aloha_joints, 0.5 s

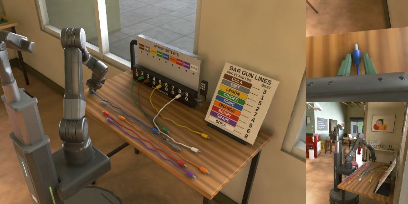R joints -41 34 93 37 39 -75, 423 357 21, 0 50 -87, 100 -1 -1, 27. Torso joints 334. Base. Camera -513 -1095 1061, 59 58 -56, 70 -72 0
[-0.713, 0.587, 1.618, 0.647, 0.680, -1.304, 0.25, 0.334, 0.000, 0.000, 0.000]

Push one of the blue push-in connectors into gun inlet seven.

[-0.712, 0.578, 1.617, 0.641, 0.688, -1.296, 0.00, 0.335, 0.000, 0.000, 0.000]
